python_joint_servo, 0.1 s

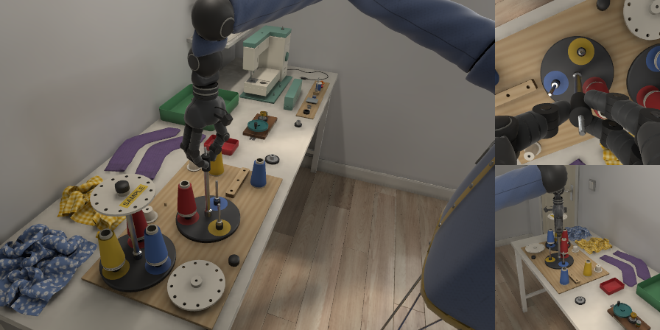R joints 108 9 -101 95 -79 16 97, 734 123 984, 2 2 -100, 19 98 2, 11, tips 0 -18 176, 15 17 177, -15 16 178. Torso joints 626. Base. Camera 223 684 1503, 45 -67 -58, -81 -58 4
arm.servo_j([1.890, 0.166, -1.771, 1.660, -1.380, 0.281, 1.687])
arm.gripper.move(0.011)
arm.move_thumb(0.000, -0.018, 0.176)
arm.move_index(0.015, 0.017, 0.177)
arm.move_middle(-0.015, 0.016, 0.178)
torso.move(0.626)
base.move(0.000, 0.000, 0.000)

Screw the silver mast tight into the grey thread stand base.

arm.servo_j([1.887, 0.163, -1.763, 1.660, -1.394, 0.273, 2.074])
arm.gripper.move(0.000)
arm.move_thumb(0.000, -0.006, 0.170)
arm.move_index(0.015, 0.008, 0.174)
arm.move_middle(-0.015, 0.005, 0.174)
